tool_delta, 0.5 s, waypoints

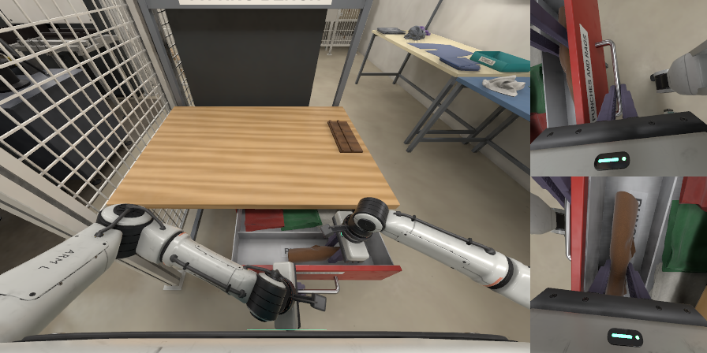R 221 615 198, -7 100 0, -1 0 100, 36. L 106 624 90, 40 90 15, 1 17 -99, 12. Base. Head 0 49. Camera 1372, 0 75 66, 100 0 0

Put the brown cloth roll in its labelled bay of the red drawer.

R500508510499496500491 L500500500500500500489 E500500
